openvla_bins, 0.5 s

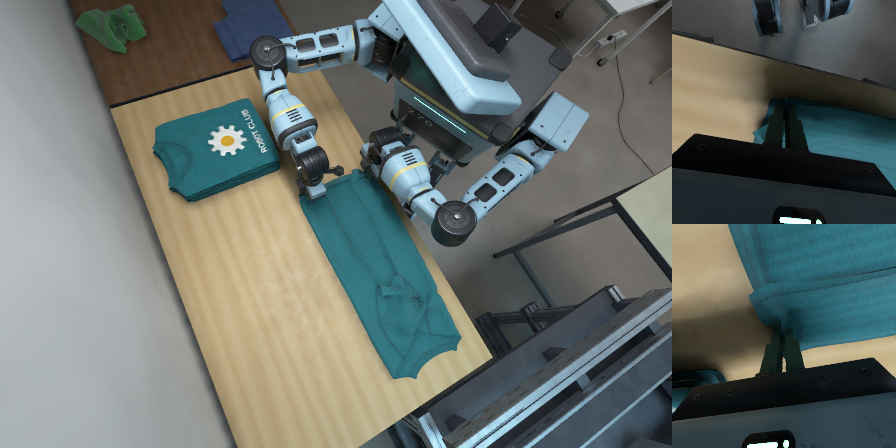R -87 -99 1059, -12 32 94, 45 86 -24, 6. L 113 -175 1121, -13 31 94, 46 86 -22, 6. Base. Camera 1005, 12 -32 -94

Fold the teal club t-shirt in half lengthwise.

140 128 84 128 128 128 15 140 126 83 125 129 127 0 128 128 128
